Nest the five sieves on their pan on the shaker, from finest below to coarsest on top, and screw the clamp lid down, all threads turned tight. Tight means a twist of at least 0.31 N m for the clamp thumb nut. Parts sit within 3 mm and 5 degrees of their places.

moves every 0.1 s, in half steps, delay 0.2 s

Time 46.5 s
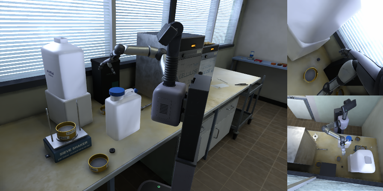C525 R440601564497600502414497550080t513471591i518607592m503609592r489609590e534565572

R497620530e499546524
R495626532500502500500
R493630534
R493630532500502500500
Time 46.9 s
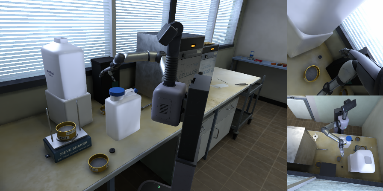C525 R439619569497600502414497551080t513471591i518607592m503609592r489609590e534571575

R491630530500502500500
R489630528e470546509
R485630528500504500500e462550505
R485630526
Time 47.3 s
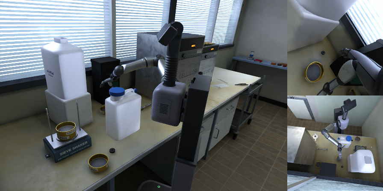C525 R438642575498600502415497552080t513471591i518607592m503609592r489609590e531578578

R483624525500504500500
R483614521500504502500
R486592516500504502500
R490566510
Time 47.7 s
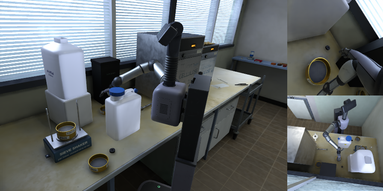C525 R435664580498600501416498554080t513471591i518607592m503609592r489609590e524587578

R494534506502502500500
R498514502
hold
hold
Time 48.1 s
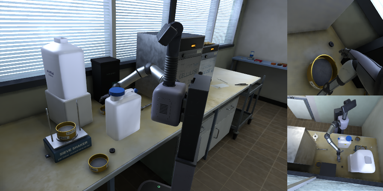C525 R433676582498600502417497555080t513471591i518607592m503609592r489609590e518593577

hold
R500510496
R500524496
R500538496
R500542496
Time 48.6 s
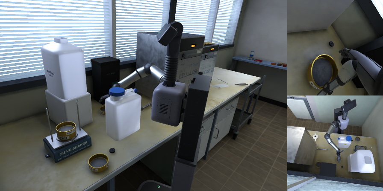C525 R433676582498600502417497555080t513471591i518607592m503609592r489609590e517593576

R502540496
R502532498
R502518498
hold
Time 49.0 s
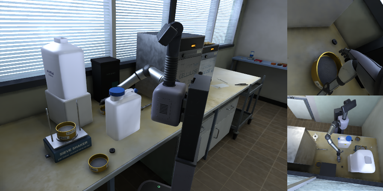C525 R433683582498600502417497556080t513471591i518607592m503609592r489609590e515597576

R500500498
hold
hold
Rt500505504i500495504m501495504r501495504
hold
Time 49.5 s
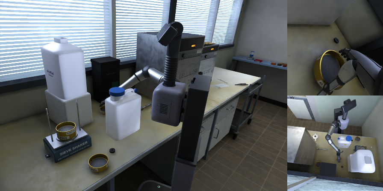C525 R433686582498600502417497555080t513471591i518607592m503609592r489609590e514598575

Ri500495504m500495504r500495504
Ri500495504m500495504r500495504
Rt500501501i500495504m500495504r500495504
Rt500502501i500494504m500495503r500495503
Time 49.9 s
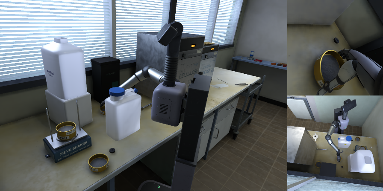C525 R433686582498600502417497555080t513475595i518602596m503603597r490603594e514598575

Rt500503502i500497501m500494503r500494503
R502498498498502500500t500504503m500495503r500494503
Rt500504503m500495503
R500498498i500498501m500500499r500496502
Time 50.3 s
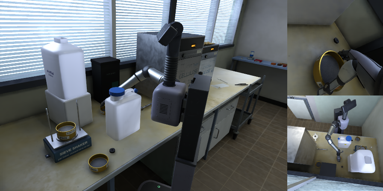C525 R433686582498600502417497555080t513478597i518597599m503597601r490596598e514598575

Rt500507503i500494503m500498500
Rt500513504i499491503m500496500r500499501
Rt500515504i499491503m500494501r500498501
Rt499514504i499489504m500492502r500497501
Rt499513504r500495501
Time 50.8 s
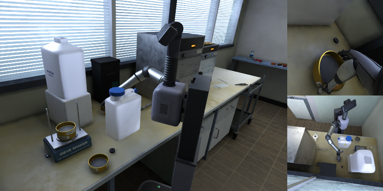C525 R433686582498600501417497556080t513482599i518595600m503596602r490594600e514598576

Rt498512504
Rr501497501
hold
R502498498
R500494498
R500482498
R500462500
